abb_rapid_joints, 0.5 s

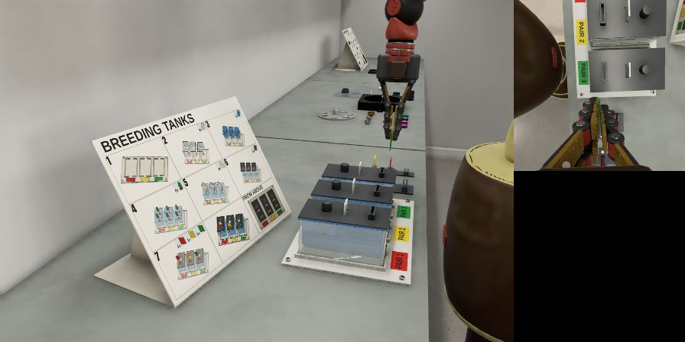R joints 26 -16 37 123 8 39 -122, 334 -118 179, 0 10 -99, 100 -1 0, 2. Torso joints 277. Base. Camera 315 1013 479, 28 -90 -34, -95 -30 -1
MoveAbsJ [25.9,-15.7,37.2,122.7,8.5,38.6,-122.3], vmax, fine, tool0;
g_MoveTo 1.7;
Set_torso [277.1];
Set_base [0.0,0.0,0.0];

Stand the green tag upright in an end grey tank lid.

MoveAbsJ [16.2,-15.2,38.7,123.4,13.2,36.0,-117.0], vmax, fine, tool0;
g_MoveTo 0.4;
Set_base [0.0,0.1,0.0];
